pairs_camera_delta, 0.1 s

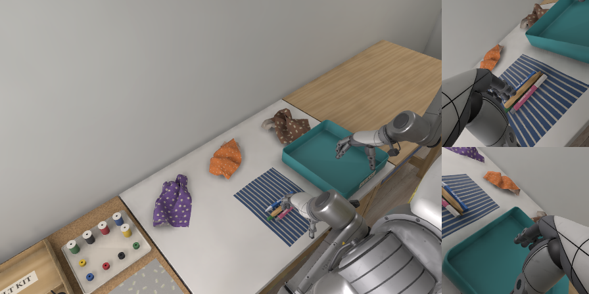R 472 49 1145, 5 71 70, -79 -40 47, 103, tips 9 -9 133, 24 109 136, 6 112 136, -11 112 131. L 257 227 1030, 5 71 70, 44 61 -66, 104, tips 9 9 133, 24 -112 135, 7 -112 136, -11 -113 131. Base. Camera 1783, -5 -71 -70

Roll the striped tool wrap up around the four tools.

R: position x=-9 y=+4 z=-1 rotation rx=-0.1 ry=+0.3 rz=+0.4 grip=-16 thumb thumb_x=+2 thumb_y=+11 thumb_z=+0 index index_x=+0 index_y=-7 index_z=-1 middle middle_x=+0 middle_y=-10 middle_z=-1 ring ring_x=+0 ring_y=-10 ring_z=+0 | L: position x=-5 y=+0 z=+1 rotation rx=+0.2 ry=-0.1 rz=-0.6 grip=-16 thumb thumb_x=+2 thumb_y=-11 thumb_z=+0 index index_x=+0 index_y=+9 index_z=+0 middle middle_x=+0 middle_y=+10 middle_z=-1 ring ring_x=+0 ring_y=+10 ring_z=+0 | base forward=+0 left=+0 turn_left=+0.0
